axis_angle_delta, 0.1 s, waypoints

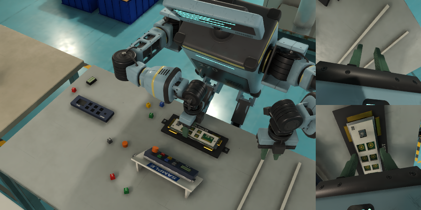R 425 28 33, 0 -5 -100, -100 -1 0, 56. L 453 339 128, -1 0 -100, -49 87 0, 30. Base. Camera 1125 365 1042, -55 -38 -75, -54 84 -3

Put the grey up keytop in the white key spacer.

right position: 0.5 -0.8 2.0; rotation: 0.86 -0.48 0.14 0.3
left position: 0.1 -0.1 0.1
base: 0.1 0.0 0.0
